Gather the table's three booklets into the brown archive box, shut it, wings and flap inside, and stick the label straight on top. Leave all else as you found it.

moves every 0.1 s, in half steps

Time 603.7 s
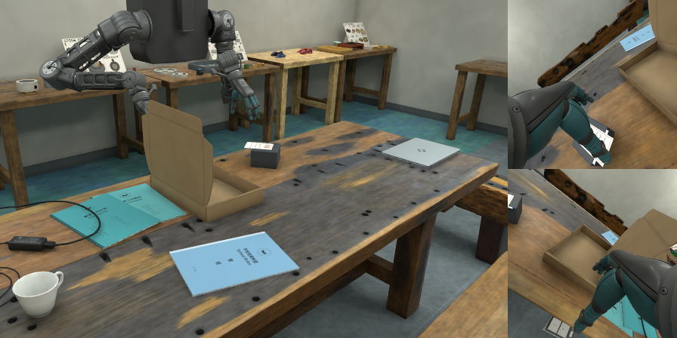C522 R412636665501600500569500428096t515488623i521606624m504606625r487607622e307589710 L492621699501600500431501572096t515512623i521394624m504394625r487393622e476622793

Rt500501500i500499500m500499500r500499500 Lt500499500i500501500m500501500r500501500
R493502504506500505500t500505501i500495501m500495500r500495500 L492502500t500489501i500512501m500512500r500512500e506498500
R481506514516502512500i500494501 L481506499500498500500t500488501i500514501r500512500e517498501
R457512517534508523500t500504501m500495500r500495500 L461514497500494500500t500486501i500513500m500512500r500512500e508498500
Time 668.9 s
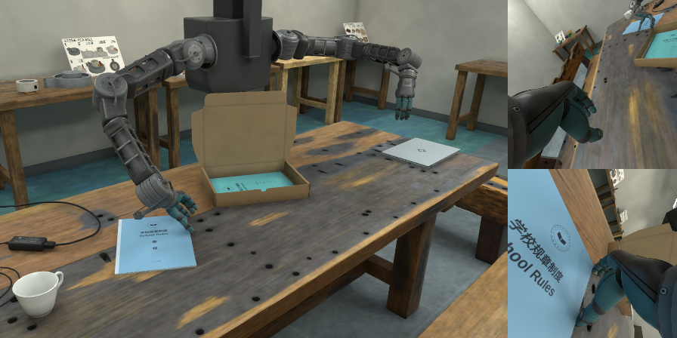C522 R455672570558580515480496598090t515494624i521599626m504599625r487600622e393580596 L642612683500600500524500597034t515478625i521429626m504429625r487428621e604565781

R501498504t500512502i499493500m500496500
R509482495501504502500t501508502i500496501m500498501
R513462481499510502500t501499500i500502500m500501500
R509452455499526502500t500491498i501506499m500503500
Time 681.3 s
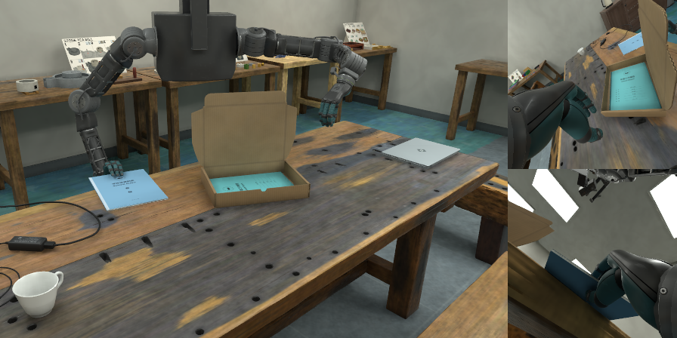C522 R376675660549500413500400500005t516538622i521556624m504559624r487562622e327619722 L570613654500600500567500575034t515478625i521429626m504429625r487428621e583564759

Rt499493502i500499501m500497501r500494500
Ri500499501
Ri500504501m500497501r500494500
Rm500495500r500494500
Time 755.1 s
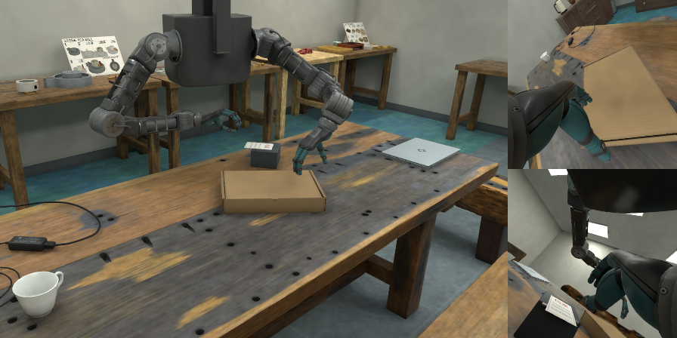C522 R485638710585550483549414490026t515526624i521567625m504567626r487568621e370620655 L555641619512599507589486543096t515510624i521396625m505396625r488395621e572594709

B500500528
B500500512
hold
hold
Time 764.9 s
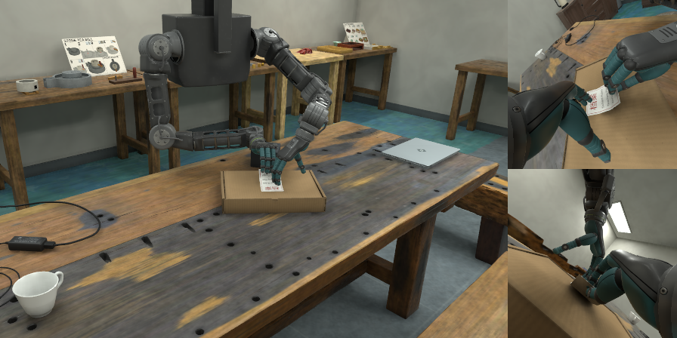C522 R518654631509567426522426436000t515542623i521554624m504551625r488550621e416638676 L534653619513599507588485546096t515510624i521396625m505396625r488395621e565601712

L485522498
L494512502
L498504501
hold
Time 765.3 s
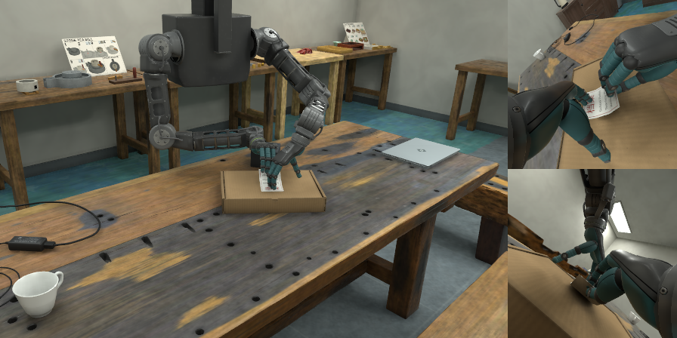C522 R518654631509567426522426436000t515542623i521554624m504551625r488550621e416638676 L532656619512599506588486546096t515510624i521396625m505396625r488395621e563603712

hold
L502502499
L502508499
L500514500
L501514502
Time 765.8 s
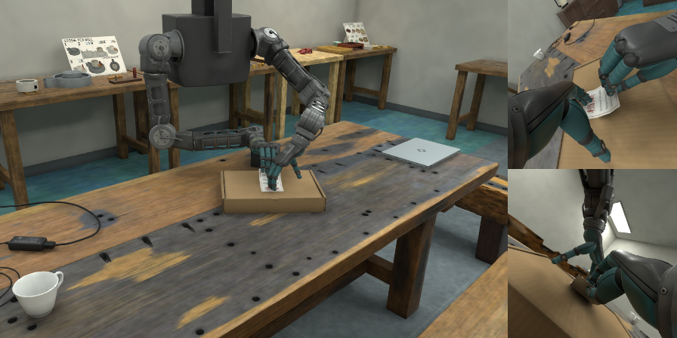C522 R518654631509567426522426436000t515542623i521554624m504551625r488550621e416638676 L532657619512599506588486546096t515510624i521396625m505396625r488395621e563603712

R500500500 L501516504m499499500
L502518506
L501518510
L499518517
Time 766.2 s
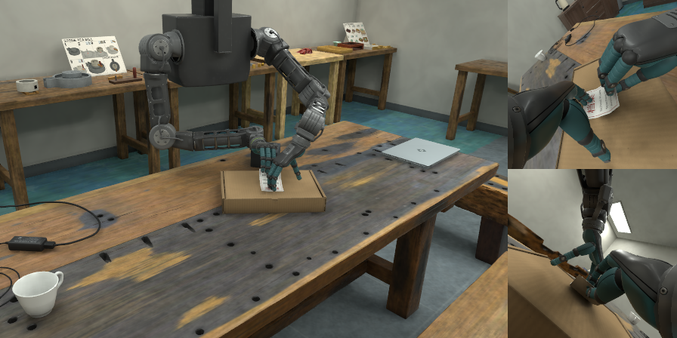C522 R518654631509567426522426436000t515542623i521554624m504551625r488550621e416638676 L532657619511599504588488546096t515510624i521396625m505396624r488395621e563604713

L499518523m498498502
L499518530
L497520532
L496522528
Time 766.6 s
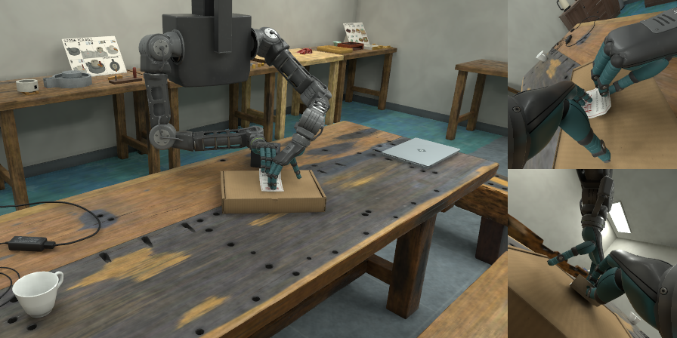C522 R518654631509567426522426436000t515542623i521554624m504551625r488550621e416638676 L532657622511599503588489547096t515510624i521396625m499392624r487395621e565605716

L496522522m505503502
Lm506505503
Lm507506503
Lm505507503
Lm506508503
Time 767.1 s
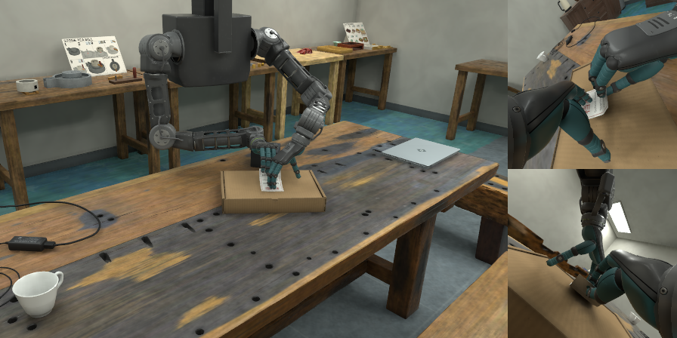C522 R518654631509567426522426436000t515542623i521554624m504551625r488550621e416638676 L532657623510599503587490547096t515510624i521396625m500391625r487395621e566606718

Rt500504499i500497499m500498499 Lm506509502
Rt499500500i500499500m500499500 L498524515m507509502
Rt500498500i500502500m500502500r500502500 Lm507510502
Rt500496500i500504500m500504500r500505500
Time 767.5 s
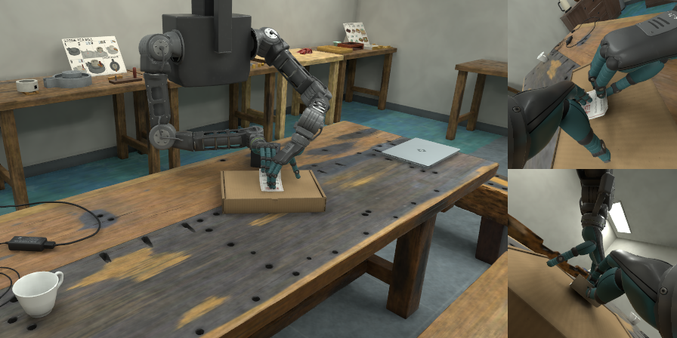C522 R518654631509567426522426436000t515540623i521555624m504552625r488551621e416638676 L531658622510599503588490547096t515510624i521396625m503393625r487395621e566606718

Rt500493500i500508500m500511500r500509500 Lm506509502
Rt500491501i500507501r500510501 L501524516m505510503
Rt499491501i500503501
Rt499493501
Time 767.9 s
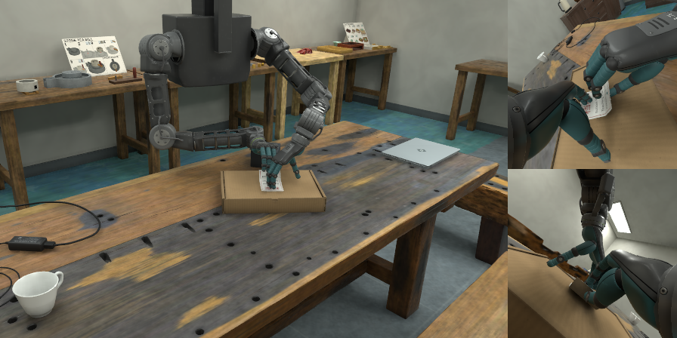C522 R518654631509567426522426436015t516532624i521562625m504562625r488561622e416638676 L531657622510600503588490547096t515510624i521396625m506394625r487395621e566606718

R498502507t499495500r499502500
R497502509 Lm502510502
R495502512t498498500i500501500
R496500516t498500500
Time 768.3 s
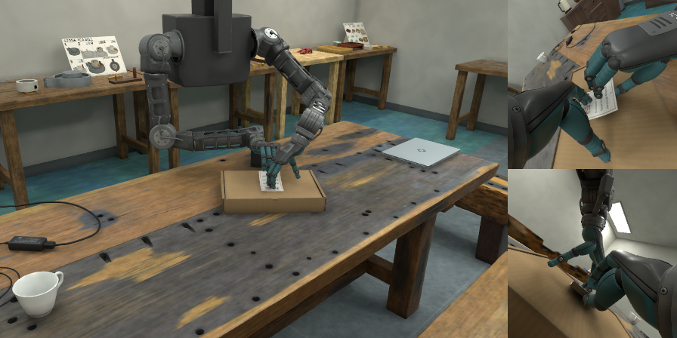C522 R518654631509567426522426436019t516528624i521562625m504563625r487563622e416639676 L531657623509600503588490547096t515510624i521396625m506395625r487395621e566606718

R498500520
R497500526t498501500 Lm501508502
R498500528t499501500
R499498530t499501500 Lm500505503
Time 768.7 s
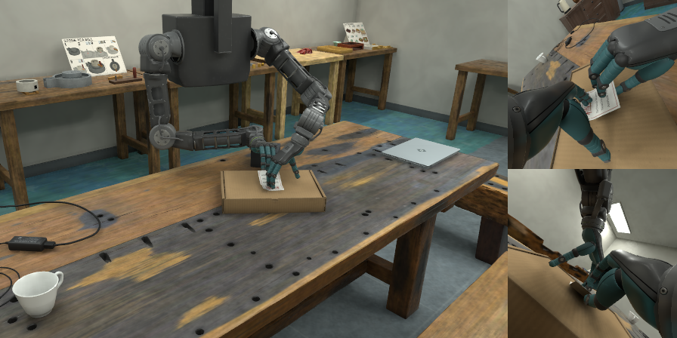C522 R518654635509567426522426436019t514529624i521562625m504563625r487563622e416639677 L531658623509600503588490546096t515510624i521396625m507399625r487395621e566606717

R497500524t501502500 Lm499504503
R497500518t501502500 Lm499503503
R498500515
R500500513 Lm498502502
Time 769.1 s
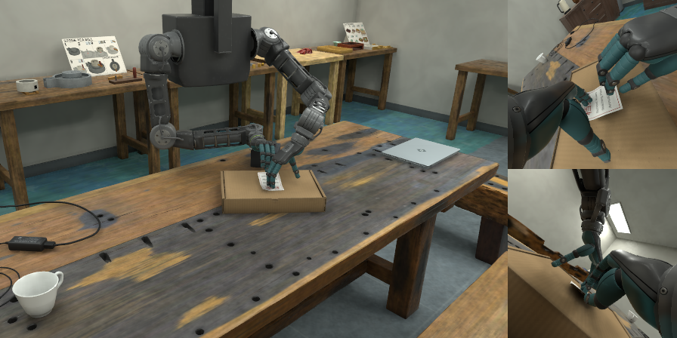C522 R517653638509567426522426436017t515531624i521563625m504563625r487563622e416639679 L531657623509600503588490546096t515510624i521396625m506399626r487395621e566606718

R498500509 L503524511m498501502
Lm497501502
Lm497500501
hold
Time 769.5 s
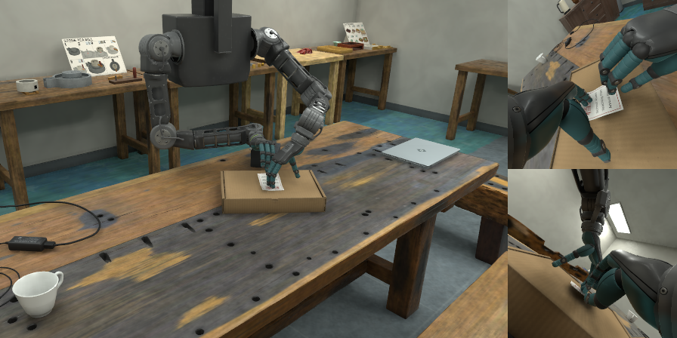C522 R517653639509567426522426436017t515531624i521563625m504563625r487563622e416639679 L531657623509600503588490546096t515510624i521396625m505398626r487395621e566606718

L503522510m497499501
hold
Lm497499502
R497502503
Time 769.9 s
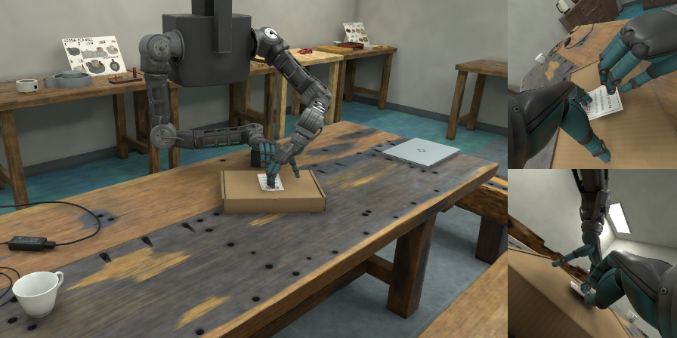C522 R517653639509567426522426436017t515531624i521563625m504563625r487563622e416639679 L531657624509599503588490546096t515510624i521396625m504397625r487395621e566606718

Lm497499502
Lm497498501
hold
hold
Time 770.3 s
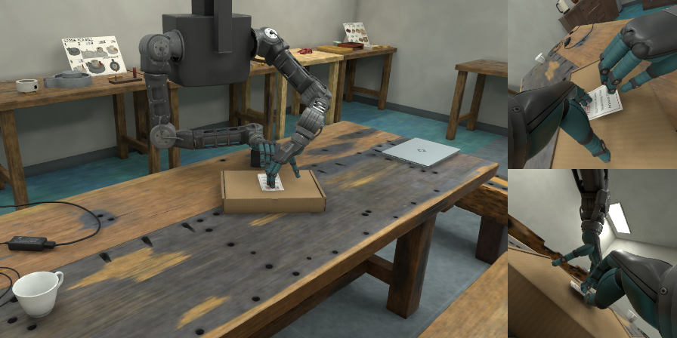C522 R517653639509567426522426436017t515531624i521563625m504563625r487563622e415639679 L531657624509599503588490546096t515510624i521396625m504397625r487395621e566606718

R497494509 Lm498497501
R488484516t500493500i500507500m500507500r500507500
R468470524t500488500i500512500m500512500r500511500
R442458528r500510500
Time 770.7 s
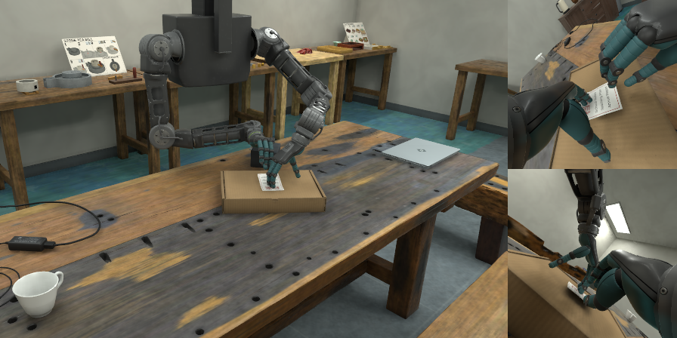C522 R514650642509567426522426436029t515525624i521569625m503569625r487569622e413639680 L531657624510599504588490546096t515510624i521396625m504396625r487395621e566606718

R414450528 L500520506
R398448523e412494491
R393446518 Lm497497502
R398448516
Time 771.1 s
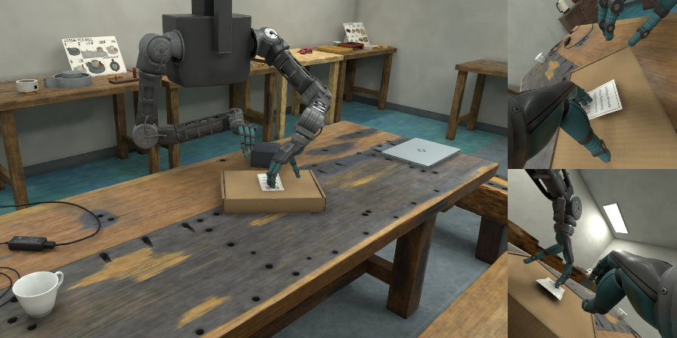C522 R495639647510567427522427436040t514519624i521574625m503575625r487575622e396638680 L531657624510599504588490546096t515510624i521396625m504396625r487395621e566606718

R422460513
R448474509 Lm498497501
R475488506
R490496503 Lm498496500
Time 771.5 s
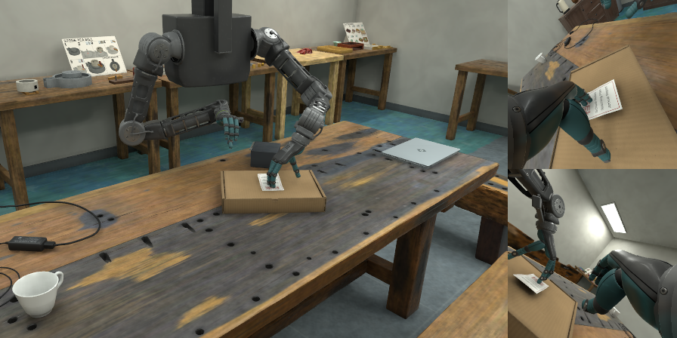C522 R484633649510567427522427436041t514519624i521574625m503575625r487575622e385635679 L531657624510599504588490546096t515510624i521396625m504396626r487395621e566606718

hold
hold
hold
L499518511
L498518515
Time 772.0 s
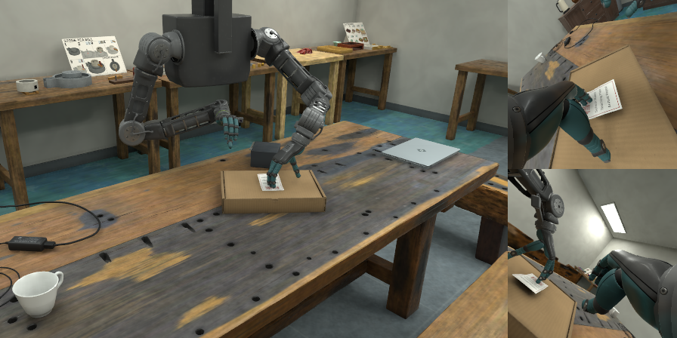C522 R484633649509567426522426436041t514519624i521574625m503575625r487575622e385636679 L532657624510599504588490546096t515510624i521396625m503395625r487395621e566606718

L497516526
L497516532m500499501
L498516540m501500501
L496518543m502503501
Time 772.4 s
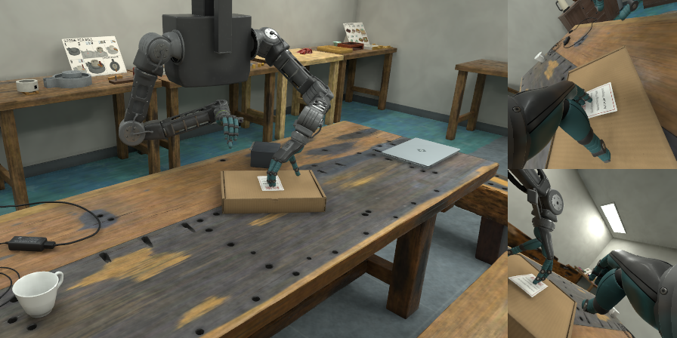C522 R484633648509567426522426436041t514519624i521574625m503575625r487575622e385636679 L531657628511599504588489547096t515510624i521396625m499390625r487395621e568607722

L499518544m505506501
L499518544m506508502
L499518544m507510503
L497518545m505512503
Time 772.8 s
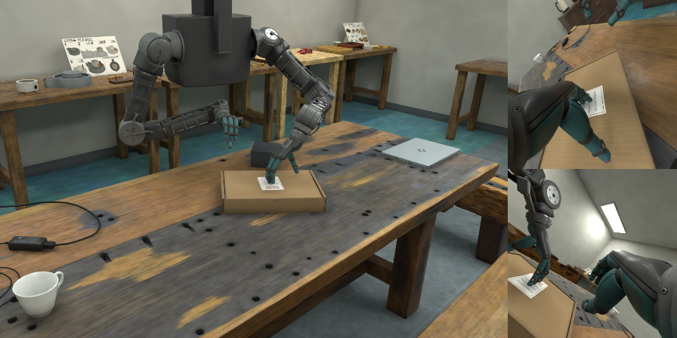C522 R483633649509567426522426436041t514519624i521574625m503575625r487575622e385636679 L531657635510599503588489547096t515510624i521396625m500388624r487395621e571608728

L499518544m505513503
L499518546m506513503
L499518546m506513502
L501520546m505512502
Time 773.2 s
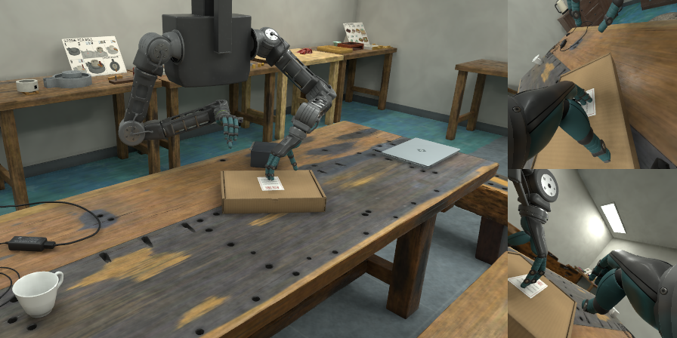C522 R483633648509567426522426436041t514519624i521574625m503575625r487575622e385636679 L531657641510599503588490547096t515510624i521396625m503393624r487395621e573608734

L501518544m504512502
L501518544m504511503
L499518538
L500520529
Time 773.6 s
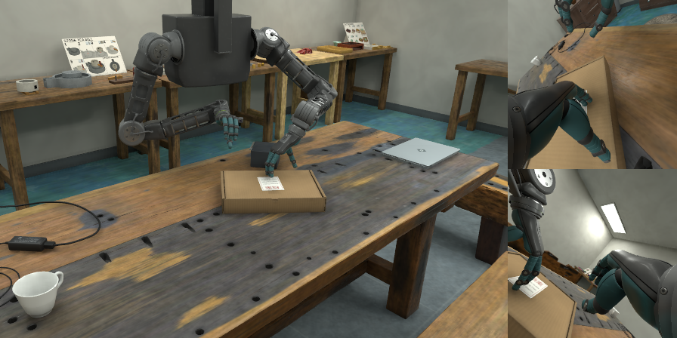C522 R483633648509567426522426436041t514519624i521574625m503575625r487575622e385636679 L530657647510599503588490547096t515510624i521396625m505398625r487395621e575608739

Lm502507502
L501520516m502506502
Lm502505502
Lm502504502
hold
L500514515m502504502
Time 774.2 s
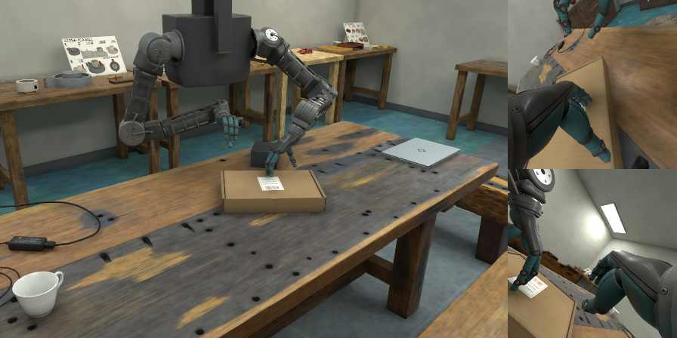C522 R484633648509567426522426436041t514519624i521574625m503575625r487575622e385636679 L530657648510599503588490547096t515510624i521396625m504398625r487395621e575608740

L500508513m502503502
L497502503509502495500m503503502
L495498491
L492502480m502502501
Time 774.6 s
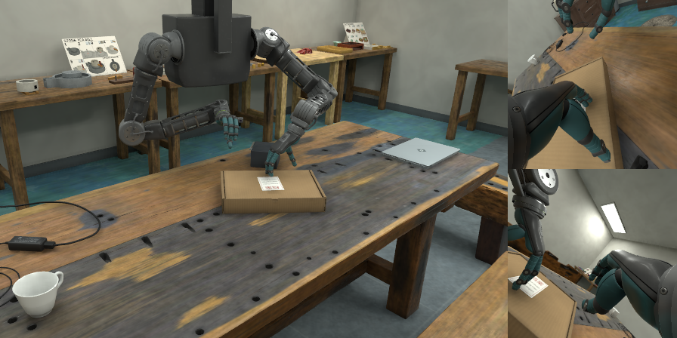C522 R483633649509567426522426436041t514519624i521574625m503575625r487575622e385636679 L530656647511599506588487546096t515510624i521396625m507401627r487395621e575608737

L489506472505502496500m500499500
L493508477m500496499
L497510484i500499500m499491499
Lm499490499
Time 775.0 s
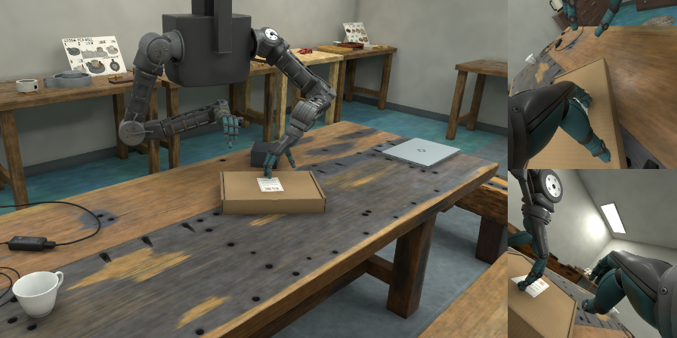C522 R484633649509567426522426436041t514519624i521574625m503575625r487575622e385636679 L529656643512599507588486545095t515510624i522395625m509405626r487395621e573608732

L499510498m497488499
Lm497487499
Lm496486499
Lm495484498
